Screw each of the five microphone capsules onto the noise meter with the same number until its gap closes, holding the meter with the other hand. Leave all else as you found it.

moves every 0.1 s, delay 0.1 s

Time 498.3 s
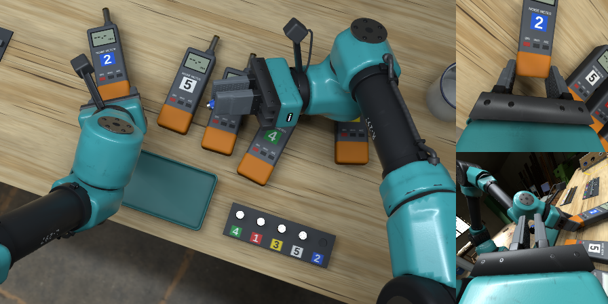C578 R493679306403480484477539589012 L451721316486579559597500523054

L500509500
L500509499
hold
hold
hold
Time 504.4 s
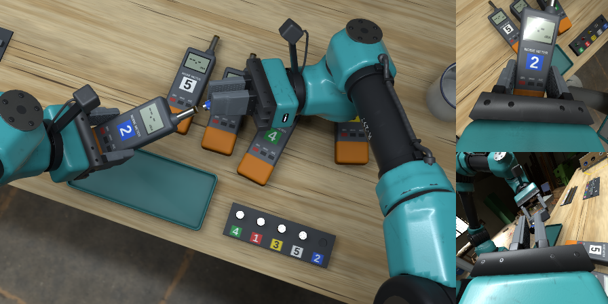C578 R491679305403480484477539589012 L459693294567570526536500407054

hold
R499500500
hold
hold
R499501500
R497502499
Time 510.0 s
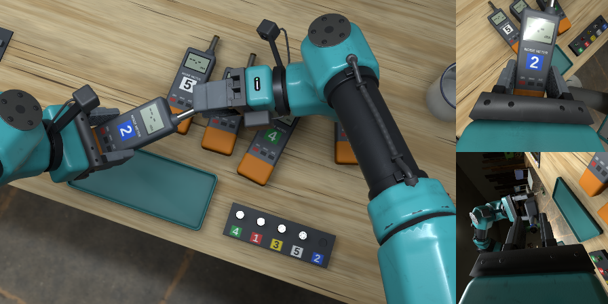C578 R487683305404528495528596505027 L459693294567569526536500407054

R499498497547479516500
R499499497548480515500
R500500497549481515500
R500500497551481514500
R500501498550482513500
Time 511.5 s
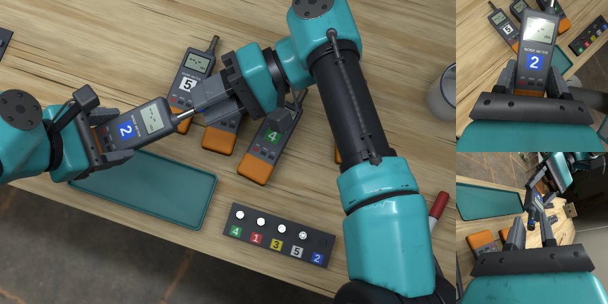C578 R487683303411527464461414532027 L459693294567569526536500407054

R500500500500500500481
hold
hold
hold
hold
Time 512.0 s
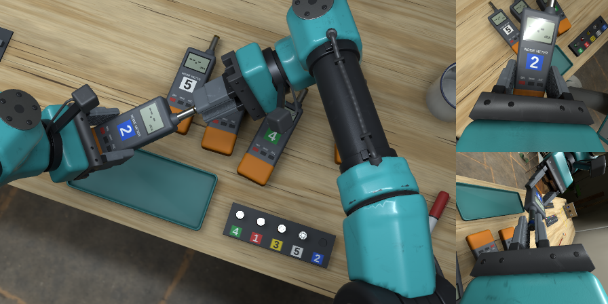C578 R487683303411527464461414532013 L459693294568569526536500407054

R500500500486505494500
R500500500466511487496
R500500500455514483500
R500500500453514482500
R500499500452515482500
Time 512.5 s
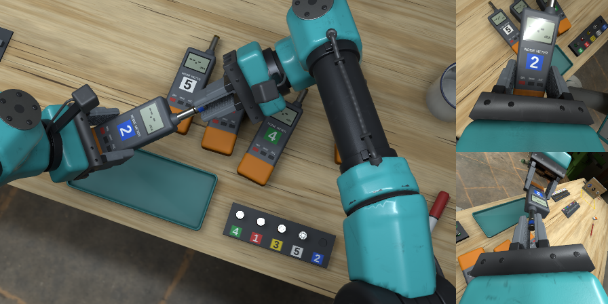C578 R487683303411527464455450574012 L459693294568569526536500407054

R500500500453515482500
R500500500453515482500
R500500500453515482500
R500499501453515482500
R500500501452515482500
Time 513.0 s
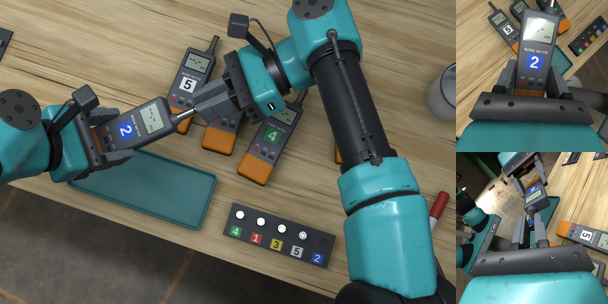C578 R487683303411527465478541588012 L459693294568569526536500407054

R500500500452515482500
R500500500451515481500
R500499500452515482500
R500500500452515482500
R500500500452515481500
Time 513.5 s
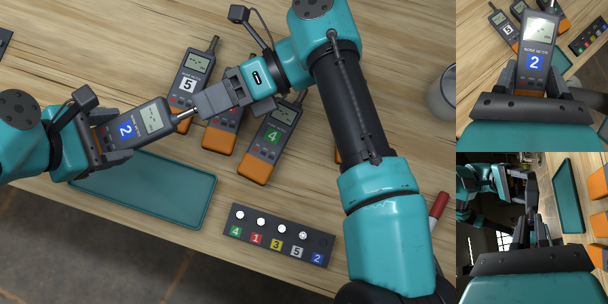C578 R487683303411527464520595522012 L459693294568569526536500407054

R500500501452515481500
R500500501453515482500
R500500500453515482500
R500500500452515482500
R500499500453515482500
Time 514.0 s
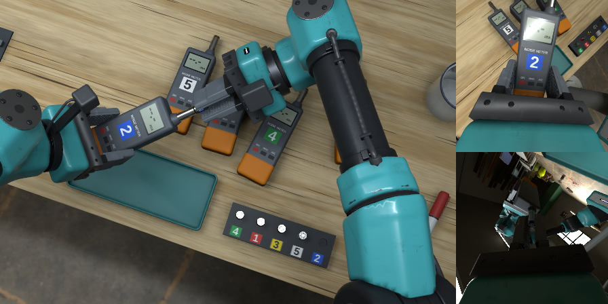C578 R487683303411527464545562435012 L459693294568569526536500407054

R500500500453515482500
R500499500452515481500
R500500501453515482500
R500500500453515482500 L500500500
R500500500453515482500
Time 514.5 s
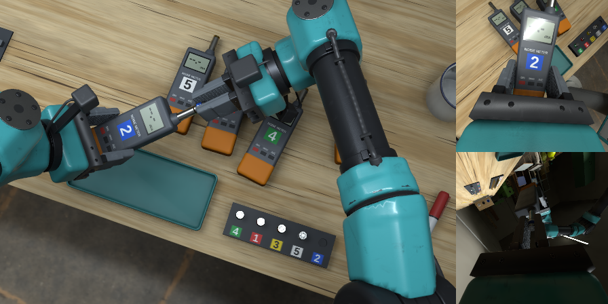C578 R487683303411527465528472408012 L459693294568569526536500407054

R500499500453515482500
R500500500453515482500
R500500500452515481500
R500500501452515482500
R500500501459513484500
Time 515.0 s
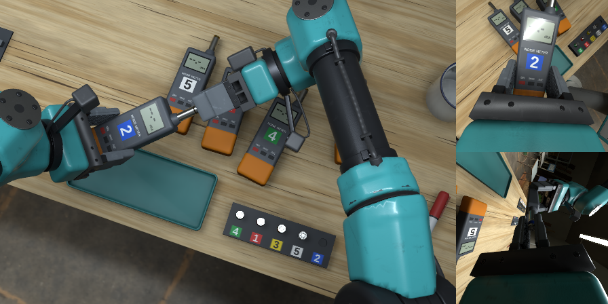C578 R487683303411528464486408465012 L459693294568569526536500407054

R500500500478507491500
hold
hold
R500500500501500500510
R500500500500500500507
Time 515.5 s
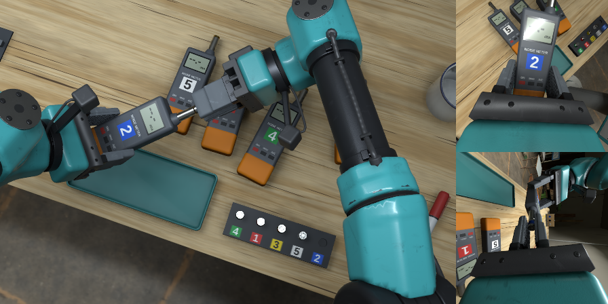C578 R487683303411527464473404494012 L459693294568569526536500407054

R500500500501500501500
R500500500516495506500
R500500500535489513500
R500500500545486517500
R500500500547486518500
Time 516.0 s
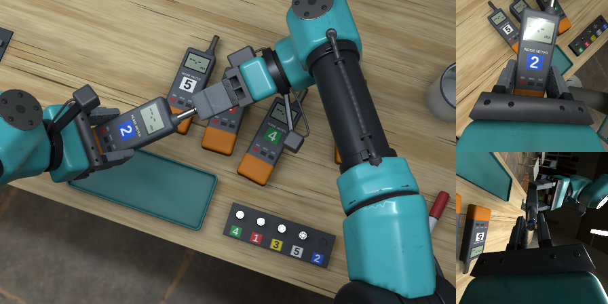C578 R487683303411528464488409459019 L459693294567569526536500407054

R500500500548485518500
R500500500547485518500
R500500500547485519500
R500500500547485519500
R500500500547486518500
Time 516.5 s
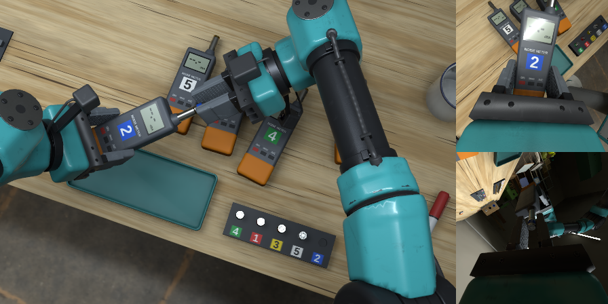C578 R487683303411527464530478407019 L459693294567569526536500407054

R500500500548486518500
R500500500548485518500
R500500500548485518500
R500500500547485518500
R500500500547485518500
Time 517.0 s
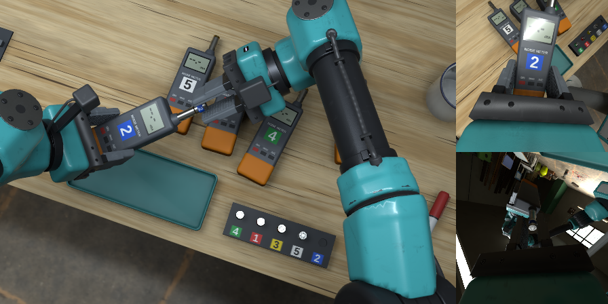C578 R487683303411528465545559433019 L459693294567569526536500407054

R500500500547485518500
R500499500548485519500
R500500500548485519500
R500500500547486518500
R500500500548486518500
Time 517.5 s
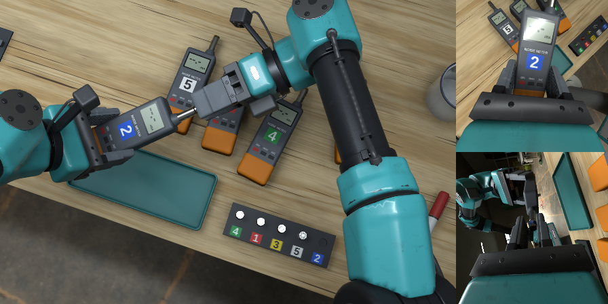C578 R487683303411527464518594528019 L459693294567569526536500407054

R500500500547485518500
R500500500548485518500
R500500500548485518500
R500500500547486518500
R500501500547486518500
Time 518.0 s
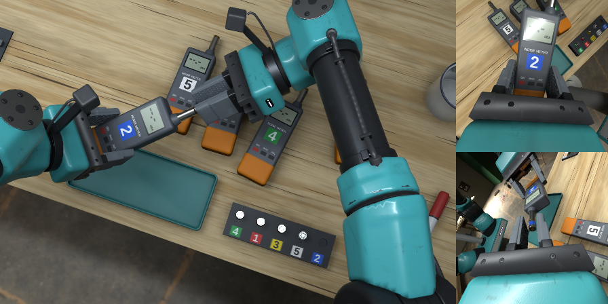C578 R487683303411528464475536590019 L459693294567569526536500407054

R501500500548485518500
R500500500547485518500
R500500500548485518500
R500499500548485518500
R500499500547485518500
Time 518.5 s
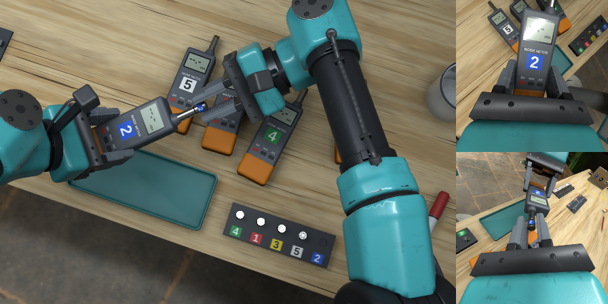C578 R487683303411528465455444570019 L459693294567569526536500407054

R500500500538488515500
R500500500520494508500
hold
hold
R500500500500500500489
hold
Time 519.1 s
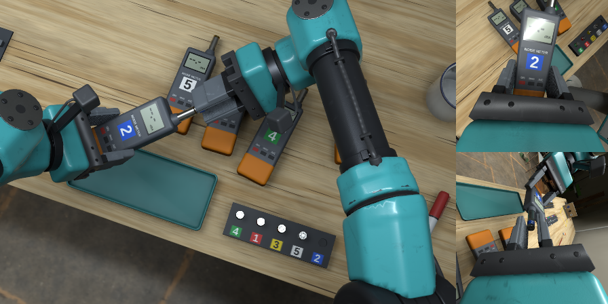C578 R487683303411528464460414532019 L459693294567569526536500407054

hold
hold
R500500500491503497500
R500500500472509489496
R500500500458513484500
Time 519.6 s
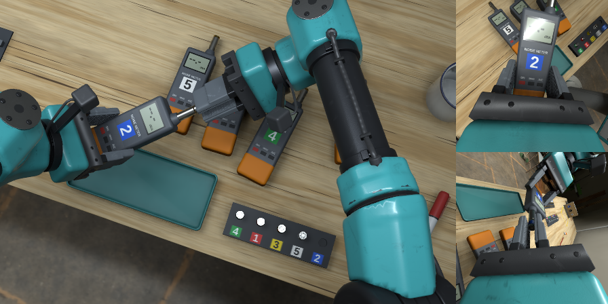C578 R487683303411528464460415533012 L459693294568569527537500407054

R500500500453515482500
R500500500453515482500
R500499500452515482500
R500500500452515482500
R500500500452515482500
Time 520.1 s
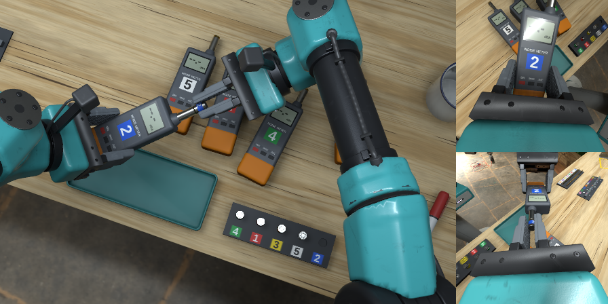C578 R487683303411527464460489591012 L459693294568569526536500407054

R500500500452515482500
R500500500453514482500
R500500500453515482500
R500499501452515481500
R500499500452515482500
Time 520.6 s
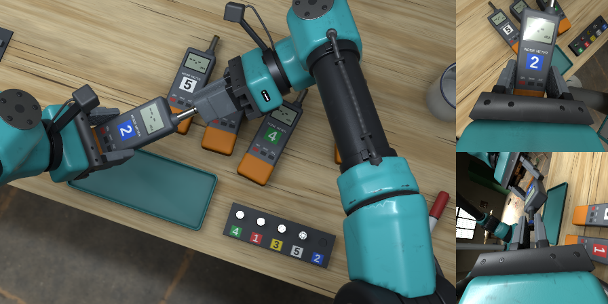C578 R487684303411527464492568573012 L459693294568569526536500407054

R499500500453515482500
R500500500453515482500
R500500500453515482500
R500500500452515481500
R500500500452515482500
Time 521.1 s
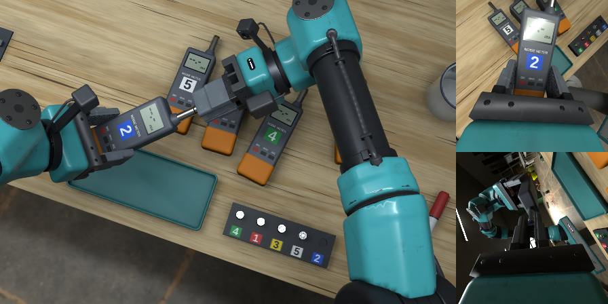C578 R487683303411527465535592481012 L459693294568569526536500407054

R500500500452515482500
R500500500453515482500
R500500501452515482500
R500500500452515481500
R500499500453515481500 L500500500500500501500
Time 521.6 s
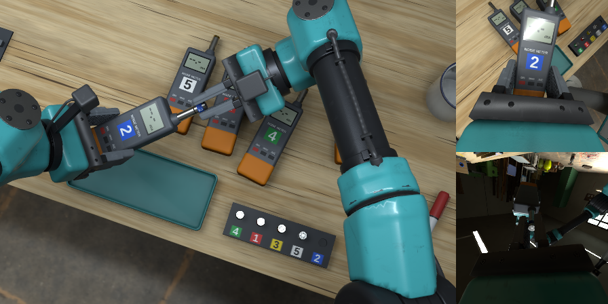C578 R487684303411527464542525413012 L459693294568569526536500407054

R500499500453515482500
R500500500452515482500
R500500500452515482500
R500499500453515482500
R500500501452515481500
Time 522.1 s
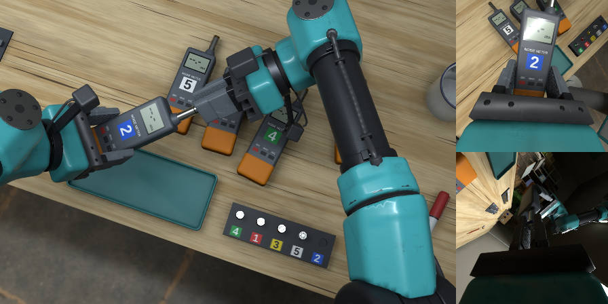C578 R487683303411527464511436424012 L459693294567569526536500407054

R500500501453515482500
R500500500455514483500
R500499500472509489500
hold
hold
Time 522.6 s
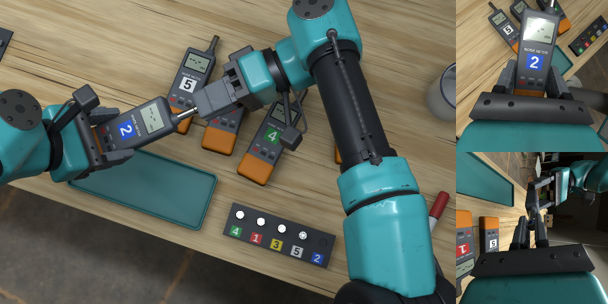C578 R487684303411527464475404490012 L459693294567569526536500407054

hold
R500500500500500500510
R500500500500500500507
hold
hold
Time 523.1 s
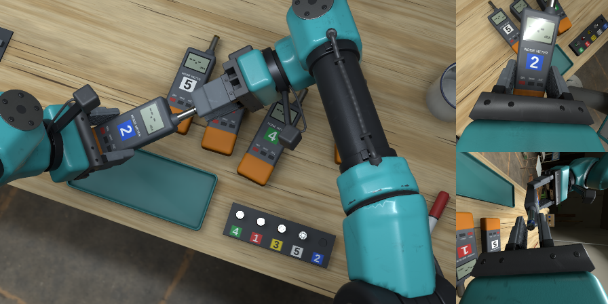C578 R487683303411527464473404494022 L459693294567569526536500407054

R500500500511497504500
R500500500530491511500
R500500500543487516500
R500500500547485518500
R500500500548485519500
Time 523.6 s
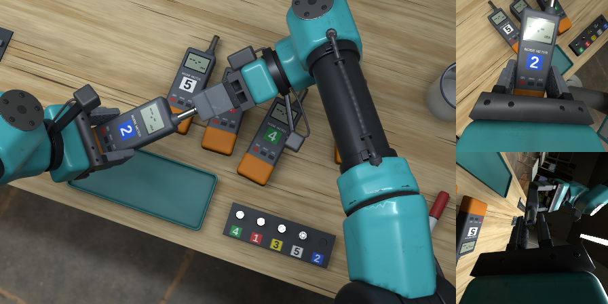C578 R487683303411528465494415448019 L459693294567570526536500407054

R500500500547485518500
R500500500547486518500
R500500500548485519500
R500500500548485518500
R500500500548485518500
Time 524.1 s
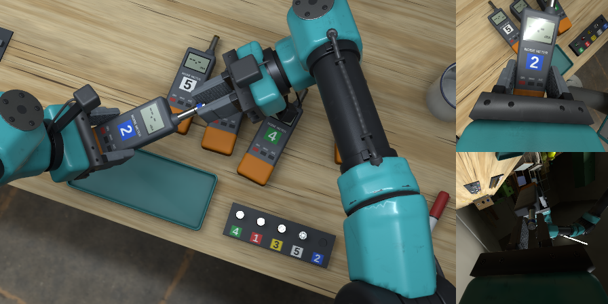C578 R487683303411527465534491406019 L459693294567570526536500407054

R500500500547485518500
R500501500547485519500
R500500500548485519500
R500500500548485518500
R500499500547486518500
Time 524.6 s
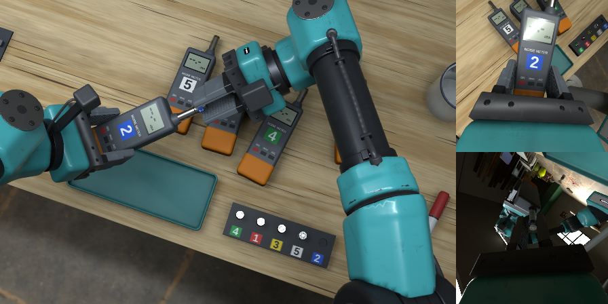C578 R487684303411527464543576451019 L459693294567570526536500407054

R500499500547486518500
R501500500548485518500
R500500500547485518500
R500500500548485518500
R500500500548485518500
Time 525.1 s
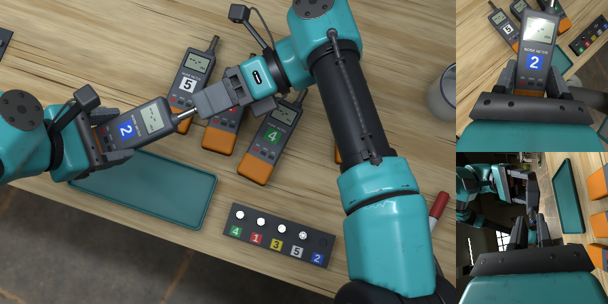C578 R487683303411527464516594531019 L459693294567570526536500407054

R500500500547485518500
R500501500547485518500
R500500500548485519500
R500500500548486519500
R500500500547486518500
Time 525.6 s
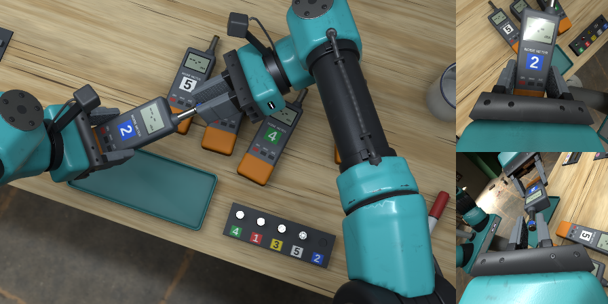C578 R487683303411527464470523593019 L459693294567570526536500407054

R500500500547486518500
R500500500548485518500
R500500500547485518500
R500500500548485518500
R500500500544487517500
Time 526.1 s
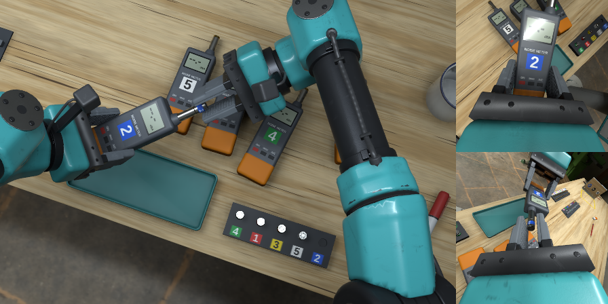C578 R487684303411527464455434561019 L459693294567570526536500407054

R500499499526492510500
hold
R500500500501500500500
R500500500500500500489
R500500500
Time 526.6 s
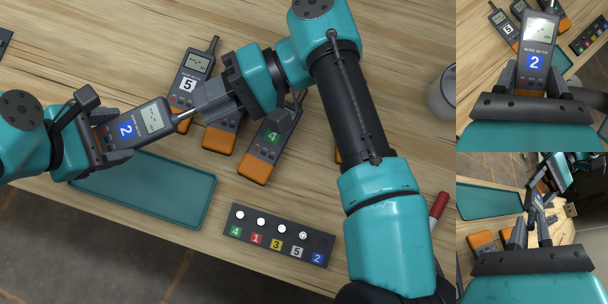C578 R487683303411528465461414532019 L459693294567570526536500407054

hold
hold
R500500500495502498500
R500500500478507492500
R500500500462512485500
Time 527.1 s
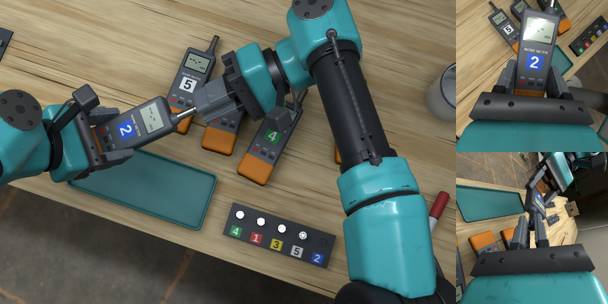C578 R487683303411528464459418539012 L459693294567569527537500407054

R500500500454514482500
R500499500452515482500
R500500501453515482500
R500500500453515482500
R500500500452515482500
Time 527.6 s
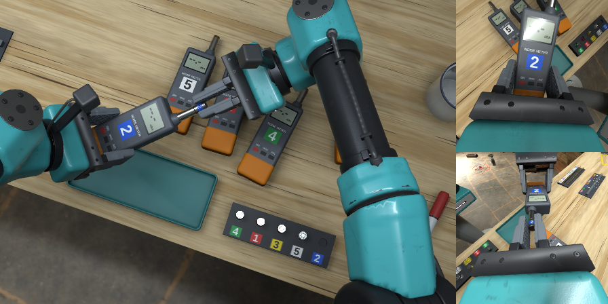C578 R487683303411527464461493592012 L459693294567569526536500407054

R500499500452515482500
R500500500452515481500
R500500500453515482500
R500500500453515482500
R500500500453514482500
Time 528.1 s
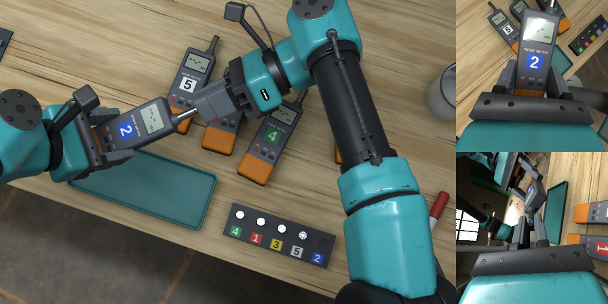C578 R487684303411527465498577564012 L459693294567569526536500407054

R500499500452515482500
R500500500453515482500
R500499500453515482500
R500500500452515482500
R500500500453514482500
